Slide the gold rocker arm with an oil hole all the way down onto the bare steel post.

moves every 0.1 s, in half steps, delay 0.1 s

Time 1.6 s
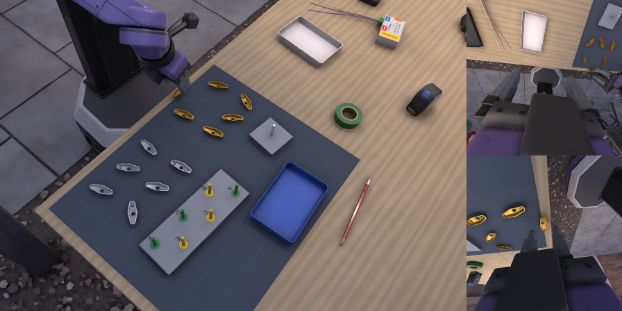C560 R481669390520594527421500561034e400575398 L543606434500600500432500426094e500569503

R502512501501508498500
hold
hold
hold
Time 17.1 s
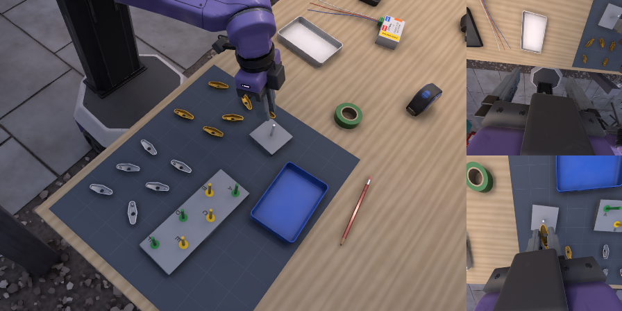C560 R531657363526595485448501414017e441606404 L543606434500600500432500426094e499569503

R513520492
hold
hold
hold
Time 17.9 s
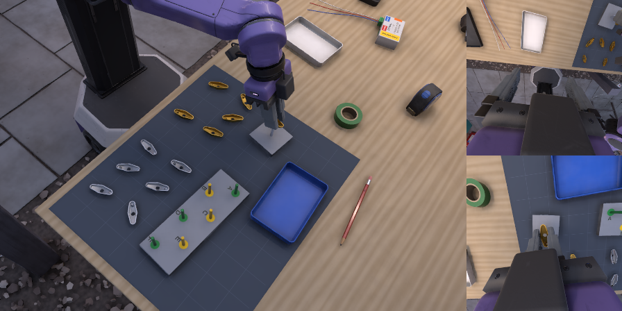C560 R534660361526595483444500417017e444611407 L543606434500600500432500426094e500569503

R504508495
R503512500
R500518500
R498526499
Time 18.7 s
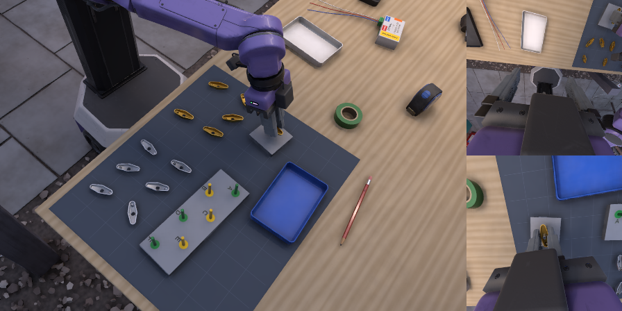C560 R534668360526595483444500417016e445614407 L543606434500600500432500426094e500569503

R500528500
R500516500
R500508500
hold
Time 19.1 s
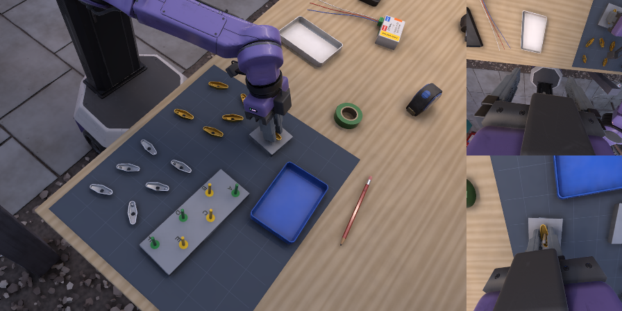C560 R534671360526595482444500417017e445615407 L543606434500600500432500426094e500569503

hold
R500502500500500500523
hold
hold
hold
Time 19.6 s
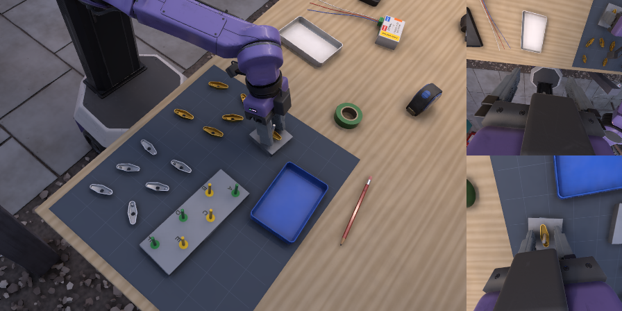C560 R534672360526595482444500417039e445615407 L543606434500600500432500426094e500569503

R500498500
R500486500
R500466500
R500438500
R498414503
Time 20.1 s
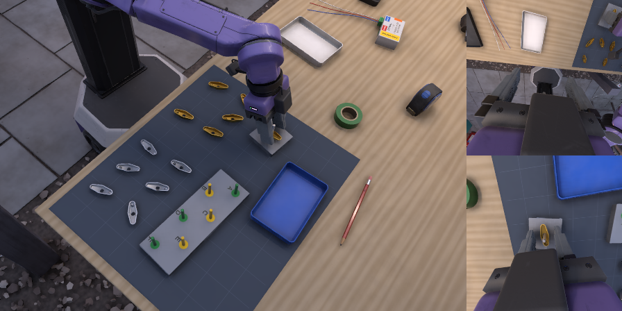C560 R534668360526595482444500417040e445614407 L543606434500600500432500426094e500569503

R488396509
R476388515
R459396525e436404462
R445412531
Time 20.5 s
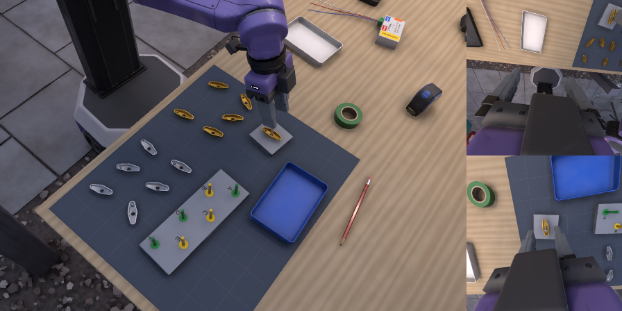C560 R532652362526595482444500417040e441604406 L543606434500600500432500426094e500569503

R445436534
R453458530502500501500
R470478520
hold
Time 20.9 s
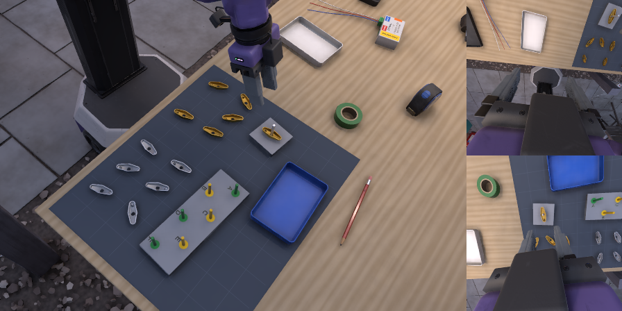C560 R524643367526595482444500417040e430592401 L543606434500600500432500427094e500569503

hold
hold
hold
hold
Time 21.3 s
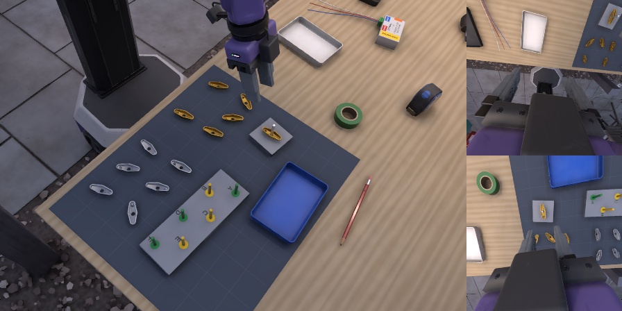C560 R524643367525595483444500417040e429592401 L543606434500600500432500426094e500569503

hold
hold
hold
hold
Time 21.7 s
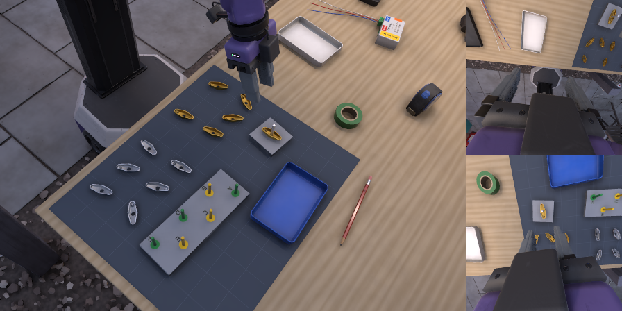C560 R524643367525595483444500417040e429592401 L543606434500600500432500426094e500569503

hold
hold
hold
hold
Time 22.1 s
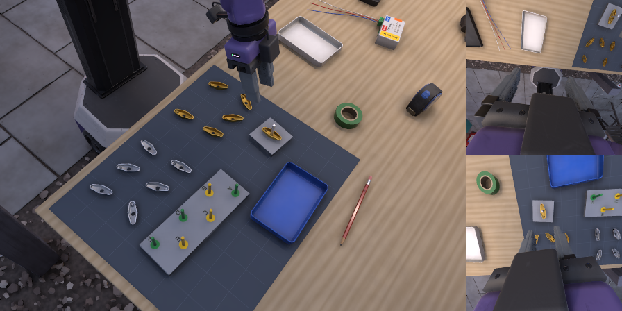C560 R524643367525595483444500417040e429592401 L543606434500600500432500426094e500569503

done
